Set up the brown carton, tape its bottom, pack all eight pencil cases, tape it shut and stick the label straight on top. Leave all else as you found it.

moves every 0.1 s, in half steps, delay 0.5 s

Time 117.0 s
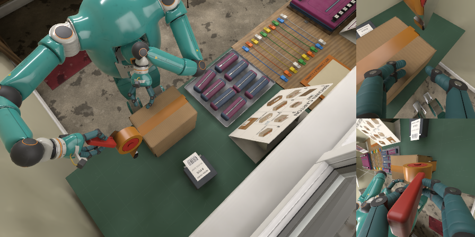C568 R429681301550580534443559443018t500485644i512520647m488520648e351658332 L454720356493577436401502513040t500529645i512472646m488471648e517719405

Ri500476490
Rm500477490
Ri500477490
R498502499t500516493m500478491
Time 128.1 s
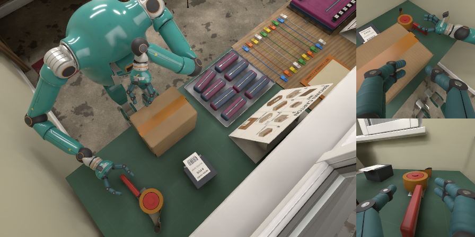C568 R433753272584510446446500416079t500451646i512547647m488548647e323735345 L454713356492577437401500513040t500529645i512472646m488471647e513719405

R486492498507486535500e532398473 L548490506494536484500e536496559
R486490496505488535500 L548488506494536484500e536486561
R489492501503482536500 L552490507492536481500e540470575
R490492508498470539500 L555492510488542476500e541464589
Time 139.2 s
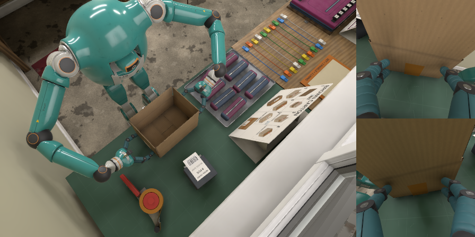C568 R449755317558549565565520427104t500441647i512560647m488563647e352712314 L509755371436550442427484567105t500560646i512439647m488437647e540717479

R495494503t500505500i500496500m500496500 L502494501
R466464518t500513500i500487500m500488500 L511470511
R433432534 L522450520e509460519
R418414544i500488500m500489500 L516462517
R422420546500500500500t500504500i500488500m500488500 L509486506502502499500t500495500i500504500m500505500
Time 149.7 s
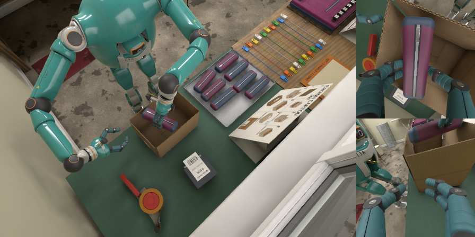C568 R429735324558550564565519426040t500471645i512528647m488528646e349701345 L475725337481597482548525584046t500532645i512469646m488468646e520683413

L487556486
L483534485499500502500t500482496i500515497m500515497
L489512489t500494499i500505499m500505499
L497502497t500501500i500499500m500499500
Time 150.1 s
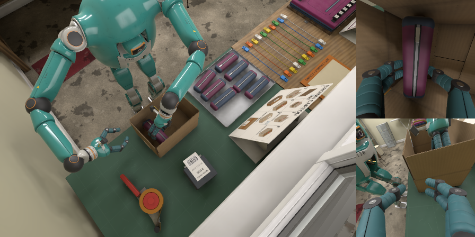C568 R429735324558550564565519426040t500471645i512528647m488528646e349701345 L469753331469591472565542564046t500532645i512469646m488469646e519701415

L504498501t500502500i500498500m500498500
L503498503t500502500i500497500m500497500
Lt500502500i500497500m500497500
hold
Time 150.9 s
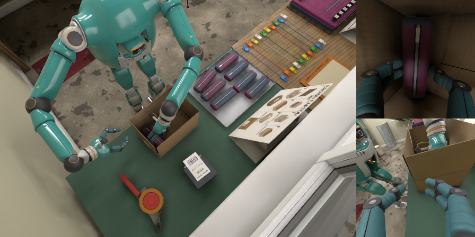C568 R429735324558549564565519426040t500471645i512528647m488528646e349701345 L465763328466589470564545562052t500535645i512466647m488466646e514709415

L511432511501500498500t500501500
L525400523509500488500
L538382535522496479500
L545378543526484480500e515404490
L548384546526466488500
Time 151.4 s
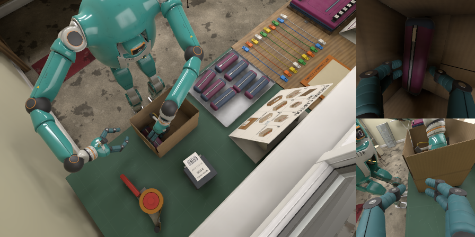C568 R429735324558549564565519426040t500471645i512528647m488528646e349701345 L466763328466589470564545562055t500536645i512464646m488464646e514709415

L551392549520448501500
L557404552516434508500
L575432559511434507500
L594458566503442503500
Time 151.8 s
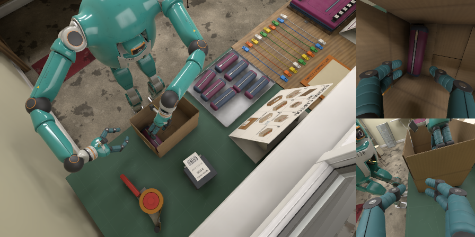C568 R429735324558549564565519426040t500471645i512528647m488528646e349701345 L471743333474594476566535566055t500537645i512464646m488464646e519697414

L611482573500450500500e585492585
L622496578499454496500
L626500579498456493500
L624502578498458493500
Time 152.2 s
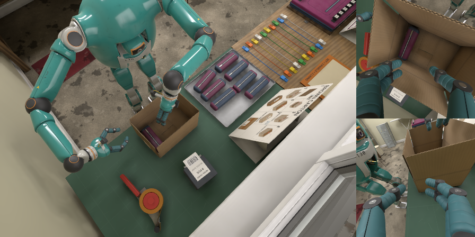C568 R429735324558549564565519426040t500471645i512528647m488528646e349701345 L483720344483597483538522590055t500537645i512464646m488464646e526683418

L619508575500458494500
L612518569503458497500t500503500i500497500m500497500
L602540560508462500500e525502571
L590562551514464502500e517508554
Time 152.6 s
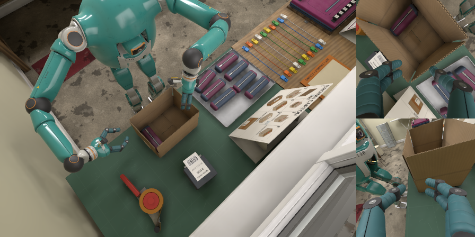C568 R429735324558549564565519426040t500471645i512528647m488528646e349701345 L506714359491597478500522597055t500537645i512464646m488464646e544681436

L579582539519466505500
L570596531521468508500
L565604528522468510500
L559600526523470508500
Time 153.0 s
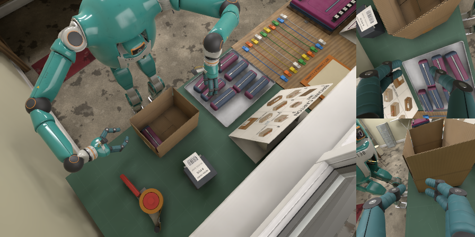C568 R429735324558549564565519426040t500471645i512528647m488528646e349701345 L532716375503597476470524592057t500538645i512464646m488464646e555682457

L537560518514480504500
L513520507
hold
hold
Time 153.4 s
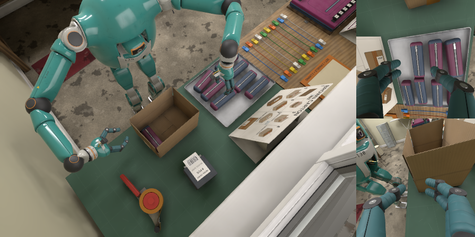C568 R429735324558550564565519426040t500471645i512528647m488528646e349701345 L548730384504599487449513585061t500540645i512461646m488462646e558686465

L502530499500500500500
L506560500
L504566499
L502554499
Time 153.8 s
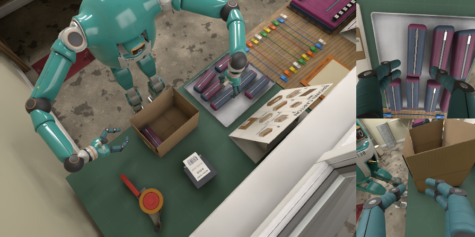C568 R429735324558550564565519426040t500471645i512528647m488528646e349701345 L558747389500600500434500575061t500540645i512461646m488462646e557691464

L500550500
L500544500
L500526500
hold
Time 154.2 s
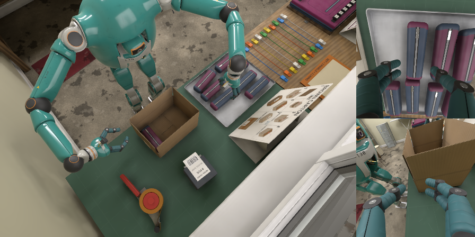C568 R429735324558550564565519426040t500471645i512528647m488528646e349701345 L559753389500600500434500575061t500540645i512461646m488462646e557694464

L500500500
Lt500496500i500504500m500504500
L500500500t500493500i500507500m500506500
Lt500492499
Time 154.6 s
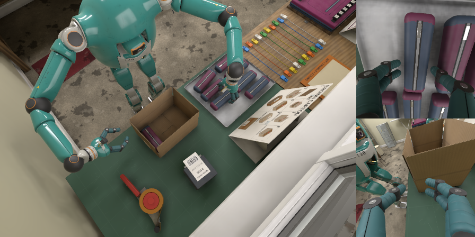C568 R429735324558550564565519426040t500471645i512528647m488528646e349701345 L559764389500600500434500575061t500540645i512461646m488462646e556700464

Lt500498500i500502500m500502500
Li500505500m500505500
Lt500491499i500507499m500507499
Lt500478495i500516497m500515497
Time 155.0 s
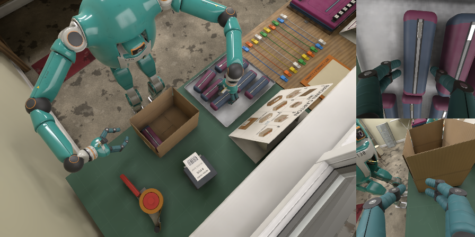C568 R429735324558550564565519426040t500471645i512528647m488528646e349701345 L559766389500600500434500575058t500538645i512463646m488463646e556700464

Lt500467489i500522494m500522494
Lt500470489
Lt500471490i500523494m500523494
Lt500474491i500522494m500522495
L499500502t500475492i500521495m500520495
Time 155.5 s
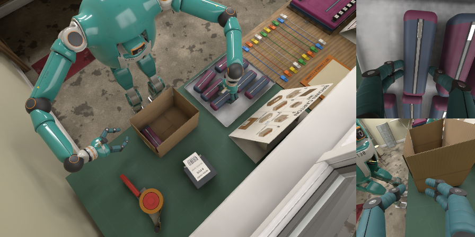C568 R429735324558549564565519426040t500471645i512528647m488528646e349701345 L559766389500600500434500575048t500534645i512469647m488468646e556700464

Lt500476492i500520495
Lt500477493i500519495m500519496
L498500499t500478493
Lm500518496e501492498
hold
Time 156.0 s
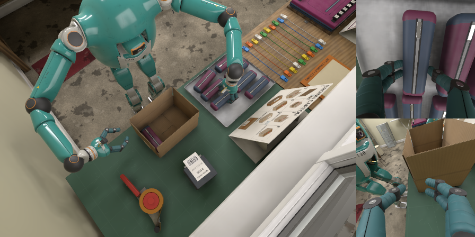C568 R429735324558549564565519426040t500471645i512528647m488528646e349701345 L559766389500600500434500575045t500531645i512469646m488468646e556700464

hold
L500454500
L498404499
L482378491494508498500
L461376483487518494500
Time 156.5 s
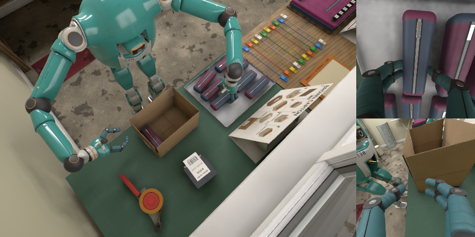C568 R429735324558549564565519426040t500471645i512528647m488528646e349701345 L559766389500600500434500575046t500531645i512468647m488468646e556699464

L443372474482528491500
L430372467478534490500e500448492
L418384460479538492500e494454476
L409404453483540495500e488468460
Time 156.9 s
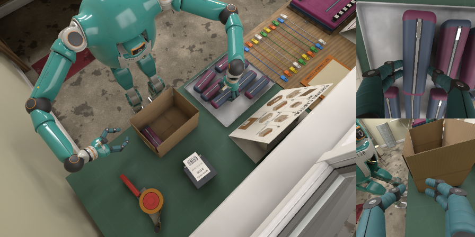C568 R429735324558549564565519426040t500471645i512528647m488528646e349701345 L559756389500600500434500575046t500531645i512468647m488468646e557695464

L396434441490542499500e478482434
L384464432495544503500e467494415
L375482424500548506500e454500401
L370494420502548509500e441502395
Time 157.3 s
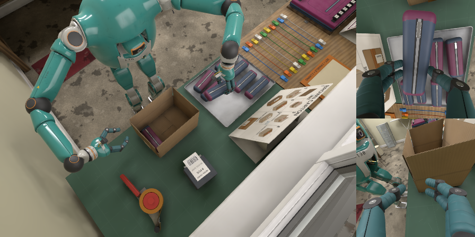C568 R429735324558549564565519426040t500471645i512528647m488528646e349701345 L550732385504599489447512584046t500531645i512468647m488468646e557684464

L368502420504548509500e429502394
L374504421505550505500
L398524438513552497500
L431542457521554485500
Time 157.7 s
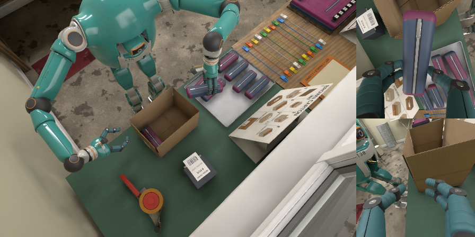C568 R429735324558549564565519426040t500471645i512528647m488528646e349701345 L525713371500597476479523595046t500531645i512468647m488468646e553679451

L468568479528556472500
L495586495534556464500
L509598504537552460500
L514604510537544462500
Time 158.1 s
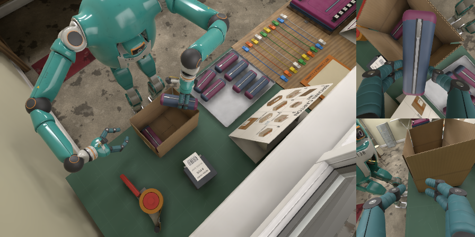C568 R429735324558550564565519426040t500471645i512528647m488528646e349701345 L497712354487598482514520597046t500531645i512468647m488468646e537679427

L522612520534526466500
L526616526527512470500
L522604520515504481500
L515584512506500491500e485540500
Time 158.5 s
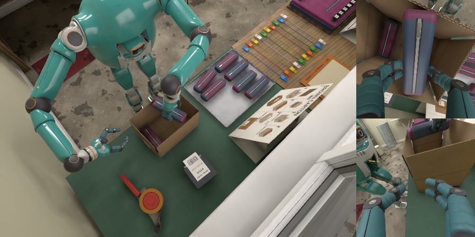C568 R429735324558550564565519426040t500471645i512528647m488528646e349701345 L488726349502600507554493584046t500531645i512468646m488468646e518680412

L515554512e509522506
L519530515t500484496i500514497m500514497
L513510512t500494499i500505499m500505499
L503504503t500501500i500499500m500499500
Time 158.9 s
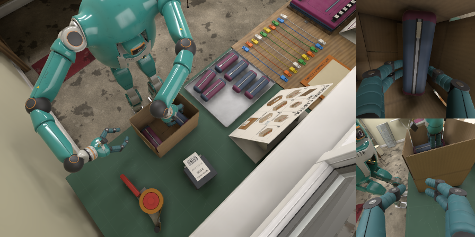C568 R429735324558550564565519426040t500471645i512528647m488528646e349701345 L493750353530591528565458564046t500531645i512468646m488468646e503690406

L498500499t500502500i500498500m500498500
L497498497t500503500i500497500m500497500
Lt500503500i500497500m500496500
Lm500497500
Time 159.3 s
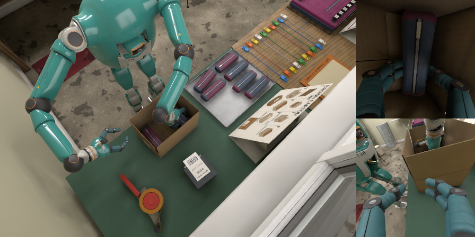C568 R429735324558549564565519426040t500471645i512528647m488528646e349701345 L496762356534589531563454563046t500531645i512468646m488468646e503696407

Lm500499500
Li500499500
L500494500t500502500
L495466497
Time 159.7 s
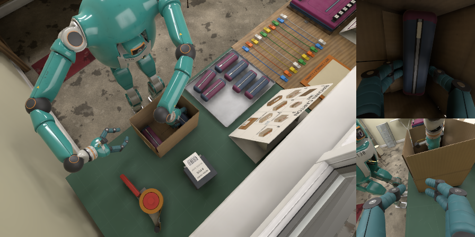C568 R429735324558549564565519426040t500471645i512528647m488528646e349701345 L497763357534589531563454563051t500534645i512466647m488466647e504697407

L487430488497500503500
L472398474488500513500
L462382465477498523500
L463384467469486531500e539438510
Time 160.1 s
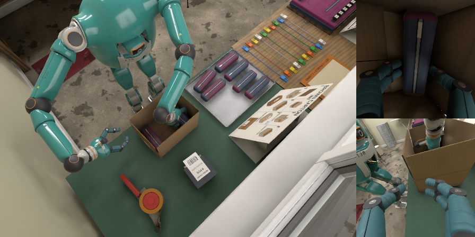C568 R429735324558549564565519426040t500471645i512528647m488528646e349701345 L497763357534589531563454563054t500535645i512464647m488463647e504697407

L470396473466472536500
L480408482465458538500
L489420493465446538500
L506434508468442535500
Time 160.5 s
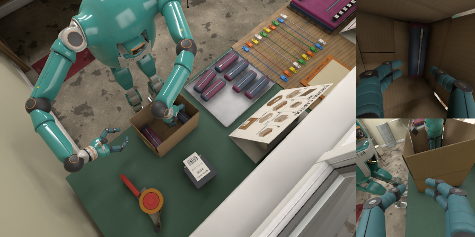C568 R429735324558549564565519426040t500471645i512528647m488528646e349701345 L492746352528593525566463565056t500537645i512464646m488463647e505689407

L524448527472444528500
L556468556482448514500
L585486585491452504500e597504596
L602498599495454497500e591498609
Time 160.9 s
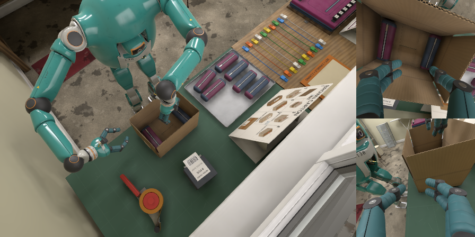C568 R429735324558549564565519426040t500471645i512528647m488528646e349701345 L486724347499600503552498585056t500537645i512464646m488463647e515679411

L607500605498454493500
L606502607500454494500
L607506605500456494500t500503500i500497500m500497500
L604514600503460497500
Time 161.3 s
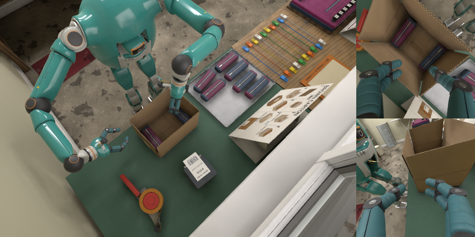C568 R429735324558549564565519426040t500471645i512528647m488528646e349701345 L494715355488597481513521597056t500537645i512464646m488463647e535681425

L599524594505466497500m500498500
L595536587508472500500e518488612
L590544582512478503500
L589550579513482506500
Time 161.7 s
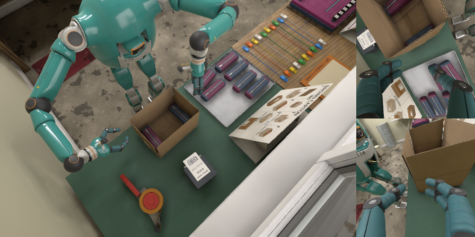C568 R429735324558549564565519426040t500471645i512528647m488528646e349701345 L517715377499597475480524595056t500537645i512464646m488463647e552681450

L587554577513482506500
L587554577511482505500
L587554577511484505500
L589554577514484504500
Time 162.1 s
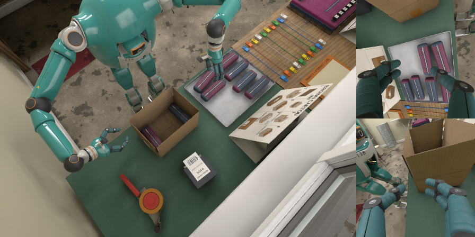C568 R429735324558549564565519426040t500471645i512528647m488528646e349701345 L539721398506598479457521588061t500540645i512461646m488461646e559679477

L587554577514482504500
L587554577511482505500
L582550573511484505500
L550532544508490502500
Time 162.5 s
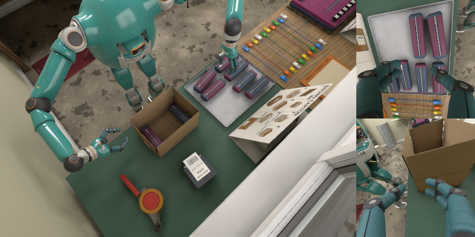C568 R429735324558549564565519426040t500471645i512528647m488528646e349701345 L558732415504599488445512583061t500540645i512461646m488461646e559677495

L517512515
hold
hold
hold
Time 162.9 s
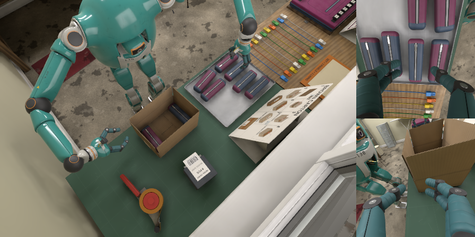C568 R429735324558549564565519426040t500471645i512528647m488528646e349701345 L577744432500600498435502576061t500540645i512461646m488461646e556675504

hold
L499530496
L500560492500502500500
L500566494e506524487
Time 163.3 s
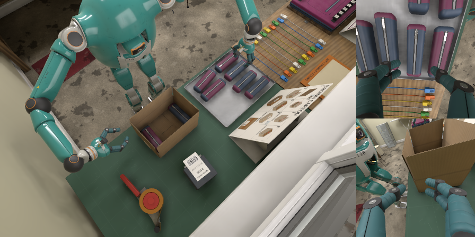C568 R429735324558549564565519426040t500471645i512528647m488528646e349701345 L581747436500600500432500574061t500540645i512461646m488461646e556676506

L501554496
L500548500
L498546501
L502526501
L500510500
